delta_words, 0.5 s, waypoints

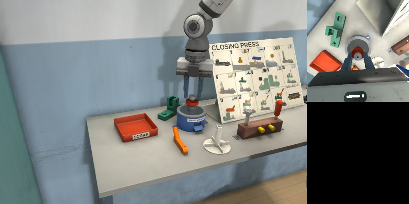R 132 291 718, -1 100 1, 96 1 -27, 32. Camera 408, 0 40 91, 100 0 0

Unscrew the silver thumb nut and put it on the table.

R down 1 cw 58
